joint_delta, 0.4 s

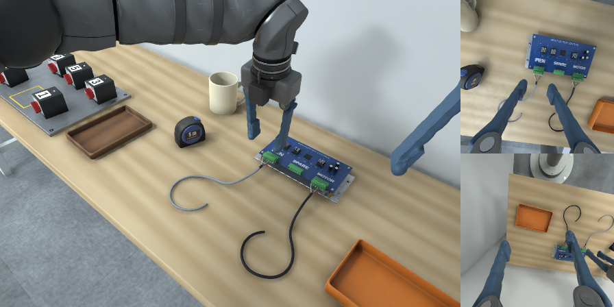R joints 103 34 -91 91 142 -119 86, 557 -161 1084, 0 0 -100, -20 98 0, 124. L joints 87 17 -94 57 -122 93 5, 703 131 909, 12 -1 -99, -13 -99 0, 46. Camera 216 -58 1325, 65 36 -67, 52 -86 4

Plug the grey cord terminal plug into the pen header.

L560562498633505560540500
